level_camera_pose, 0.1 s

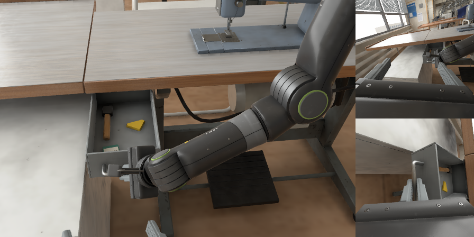R -124 641 675, -52 60 60, -8 -74 67, 10. L -88 435 334, -41 7 91, 88 29 38, 110. Camera 673, 0 58 81, 100 0 0
R469660419448560560492426567010 L478609334459507591588529538110

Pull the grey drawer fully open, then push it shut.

R469660417448561559492427568000 L478609333458507591588530538110
